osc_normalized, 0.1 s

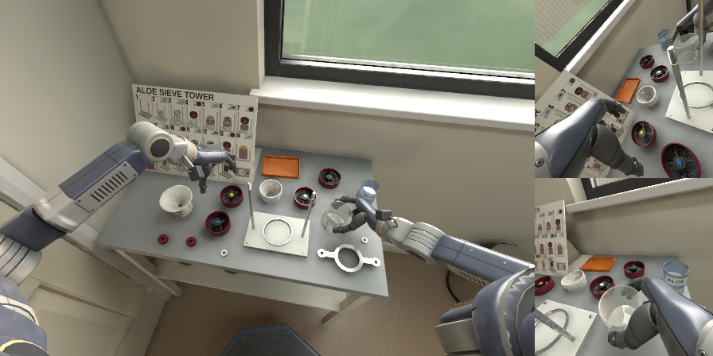R 435 -244 54, 18 68 -71, 97 -26 -1, 69, tips 15 6 125, 24 89 125, 6 90 126, -10 43 56, -22 42 51. L 536 94 153, 0 -1 -100, -64 77 0, 92, tips 15 7 124, 24 -100 125, 6 -100 125, -10 -41 66, -21 -39 59. Base. Head -5 52. Camera 108 -8 683, 62 -5 -79, -9 -100 0

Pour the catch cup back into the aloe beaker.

[0.000, 0.002, -0.016, 0.000, 0.000, 0.000, -0.12, 0.000, 0.000, 0.000, 0.000, 0.000, 0.000, 0.000, 0.000, 0.000, 0.000, 0.000, 0.000, 0.000, 0.000, 0.000, 0.000, 0.000, 0.000, 0.000, 0.000, 0.000, -0.92, 0.000, 0.000, 0.000, 0.000, 0.000, 0.000, 0.000, 0.000, 0.000, 0.000, 0.000, 0.000, 0.000, 0.000, 0.000, 0.000, 0.000, 0.000, 0.000, 0.000]
